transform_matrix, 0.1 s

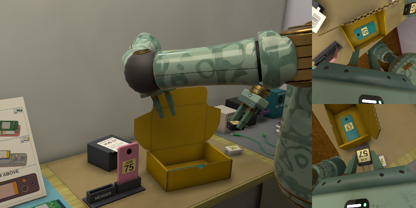R 397 -174 151, 28 46 -84, 86 -52 1, 39. L 480 110 233, -22 -28 -93, -79 -51 34, 26. Base. Camera -198 879 577, 66 -69 -30, -72 -69 4
right matrix: 0.434 0.855 0.283 0.397 0.724 -0.518 0.456 -0.174 0.537 0.007 -0.844 0.151; gripper: 0.039
left matrix: 0.575 -0.789 -0.217 0.480 -0.811 -0.513 -0.282 0.110 0.111 0.338 -0.934 0.233; gripper: 0.026
base: 0.000 0.000 0.000

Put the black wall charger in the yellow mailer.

right matrix: 0.383 0.889 0.250 0.397 0.749 -0.457 0.479 -0.121 0.540 0.004 -0.841 0.149; gripper: 0.026
left matrix: 0.442 -0.874 -0.203 0.493 -0.882 -0.382 -0.274 0.118 0.162 0.300 -0.940 0.240
